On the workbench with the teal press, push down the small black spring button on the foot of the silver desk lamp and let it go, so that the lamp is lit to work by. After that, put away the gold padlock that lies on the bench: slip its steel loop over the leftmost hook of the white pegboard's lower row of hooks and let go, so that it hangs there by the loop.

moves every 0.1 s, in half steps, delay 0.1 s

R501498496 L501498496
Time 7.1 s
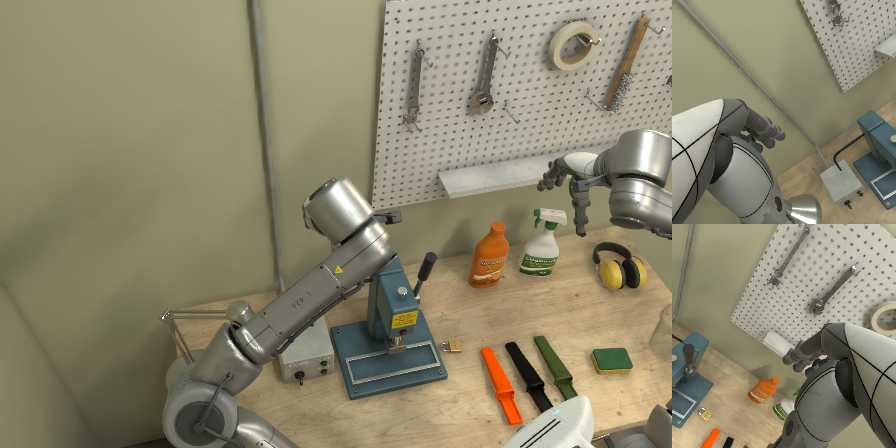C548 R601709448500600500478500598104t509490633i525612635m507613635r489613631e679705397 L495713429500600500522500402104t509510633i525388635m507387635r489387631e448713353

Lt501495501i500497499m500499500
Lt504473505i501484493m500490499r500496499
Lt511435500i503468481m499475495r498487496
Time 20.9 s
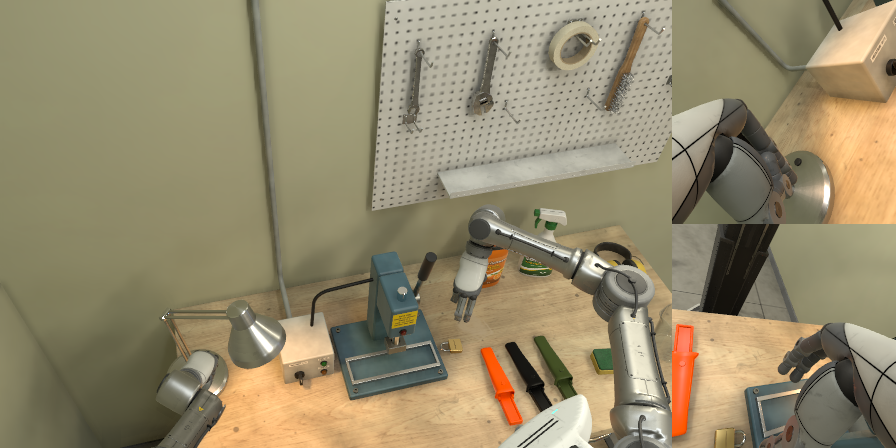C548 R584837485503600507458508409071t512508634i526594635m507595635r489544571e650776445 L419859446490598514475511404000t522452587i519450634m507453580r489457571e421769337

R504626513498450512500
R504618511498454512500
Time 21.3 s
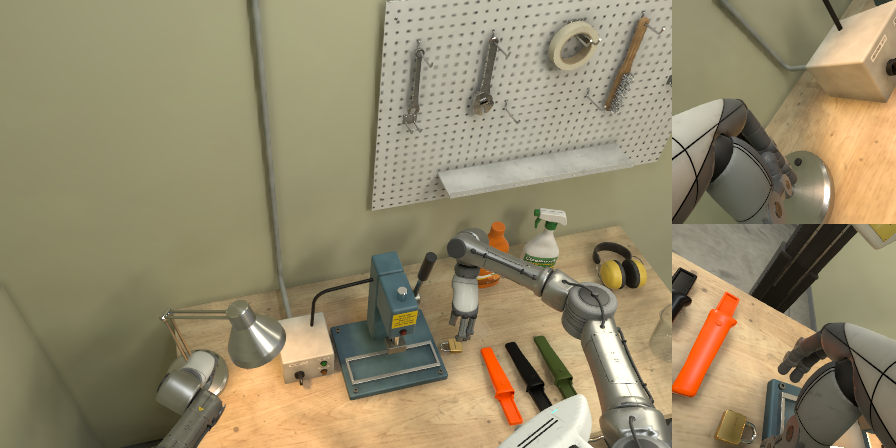C548 R584863488492600502492501400071t512508634i526594635m507595635r489544571e637792445 L419859446490599514475511404000t522452587i519450634m507453580r489457571e421769337

R505564505501482504500e428534493
R504544503502490502500e443520492
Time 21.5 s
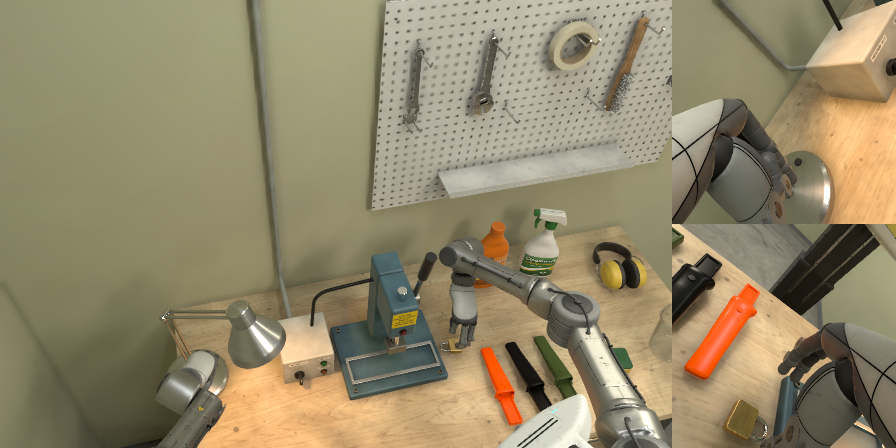C548 R584873489488599499503499400071t512508634i526594635m507595635r489544571e629798444 L419859446490599514475511404000t522452587i519450634m507453580r489457571e421769337

R504520501
hold
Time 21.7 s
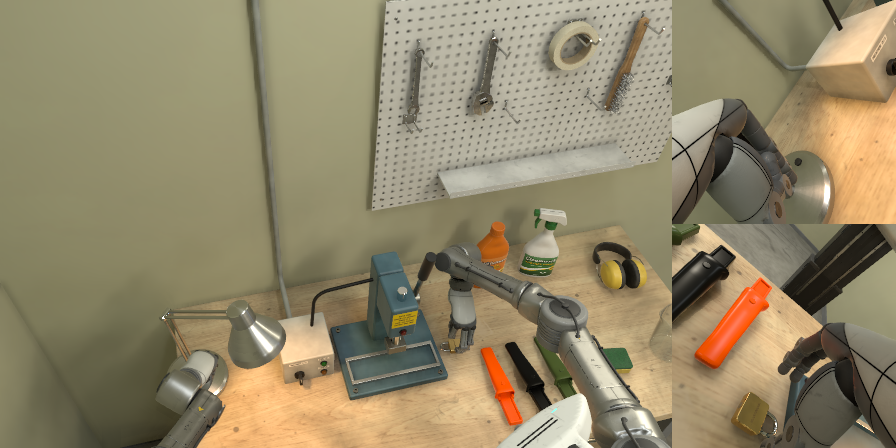C548 R584878489487599498508499400071t512508634i526594635m507595635r489544571e625800444 L419859446490599514475511404000t522452587i519450634m507453580r489457571e421769337

hold
hold
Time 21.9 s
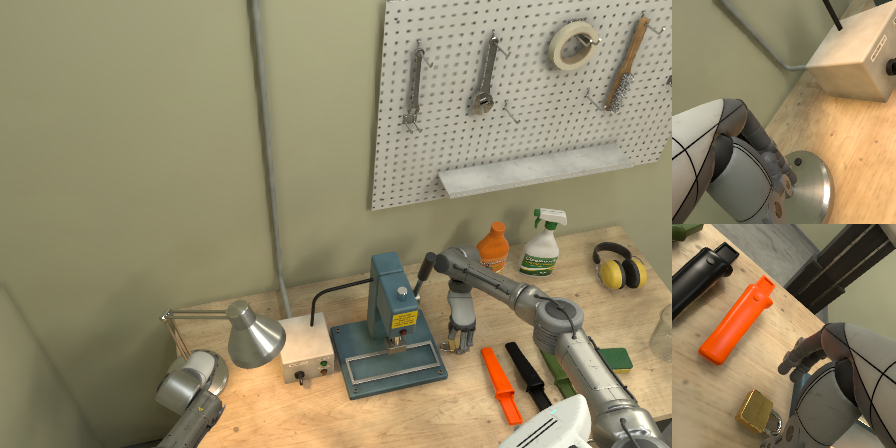C548 R584879489487599498508499400071t512508634i526594635m507595635r489544571e624801443 L419859446490599514475511404000t522452587i519450634m507453580r489457571e421769337

hold
hold
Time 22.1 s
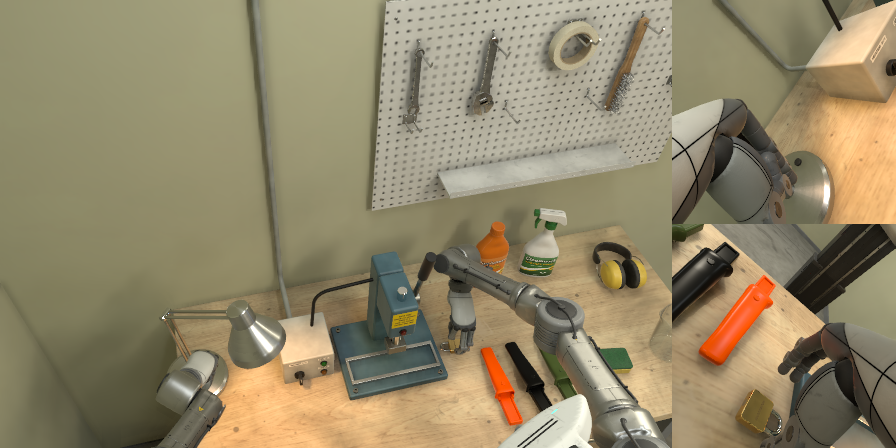C548 R584879490488599499508500400071t512508634i526594635m507595635r489544571e624801443 L419859446490599514475511404000t522452587i519450634m507453580r489457571e421769337

R503496494
R505494493
hold
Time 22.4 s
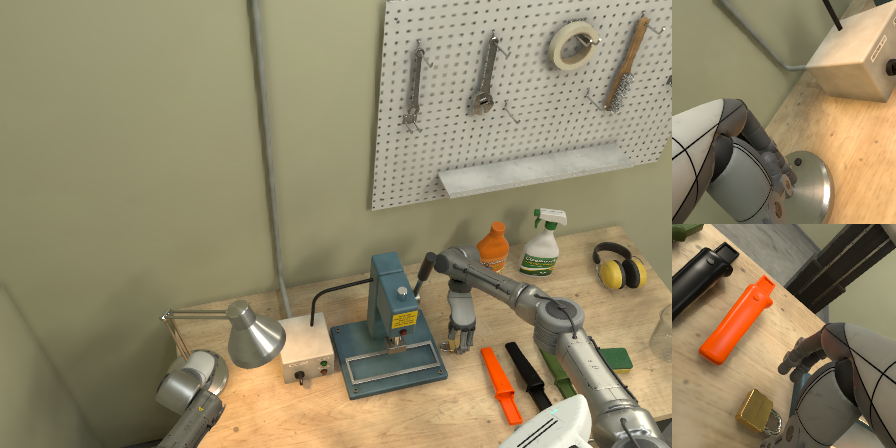C548 R584879490488599499508500400071t512508634i526594635m507595635r489544571e624801443 L419859446490599514475511404000t522452587i519450634m507453580r489457571e421769337

hold
hold
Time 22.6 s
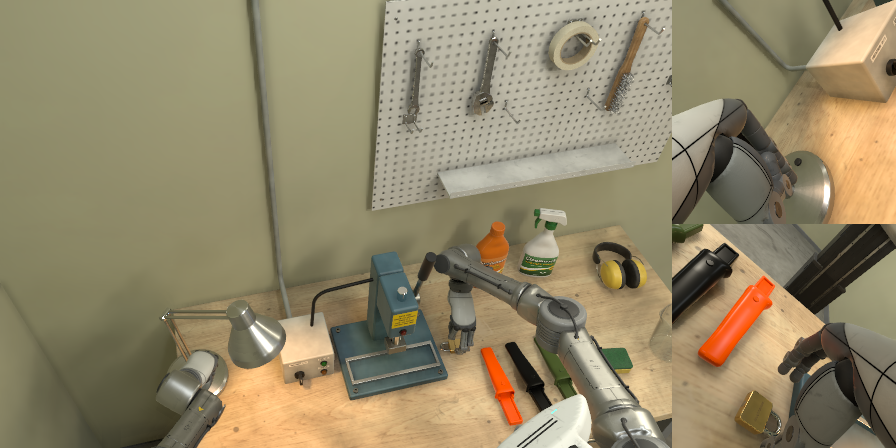C548 R585879489488599499508500400071t512508634i526594635m507595635r489544571e625801444 L419859446490599514475511404000t522452587i519450634m507453580r489457571e421769337

hold
R501514496t500502500i500497500m500498500
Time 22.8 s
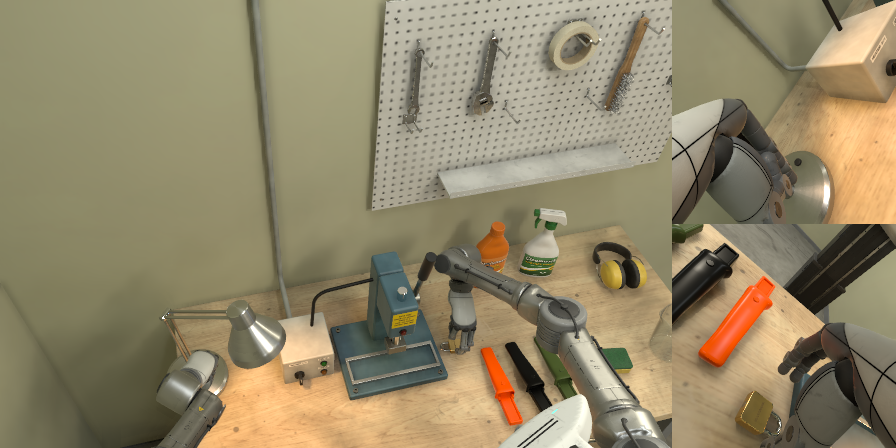C548 R585879489488599499508500400071t512508634i526594635m507595635r489544571e625801444 L419859446490599514475511404000t522452587i519450634m507453580r489457571e421769337

R501530496t501506500i500493500m500494500
R501540494t501509500i500490500m500491500
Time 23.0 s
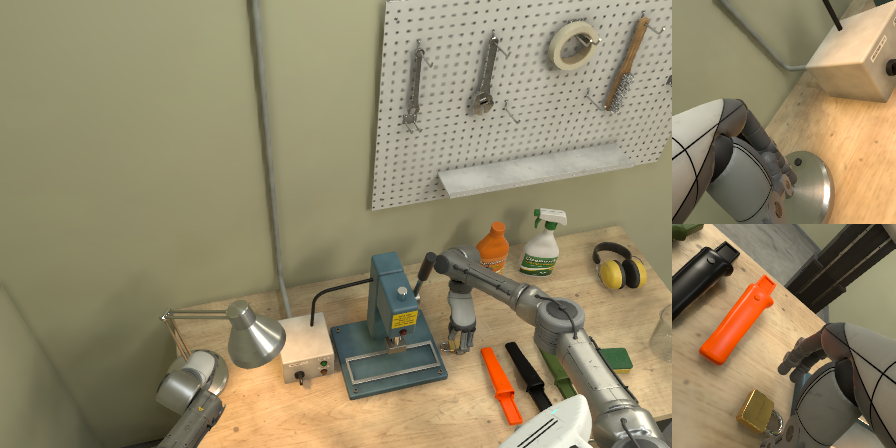C548 R584881489487599499508500400069t512508634i526593635m506594635r489544571e624801443 L419859446490598514475511404000t522452587i519450634m507453580r489457571e421769337

R503540496t502511500i500489500m500489500
R500532498502500500500t502510500i500489500m500489500
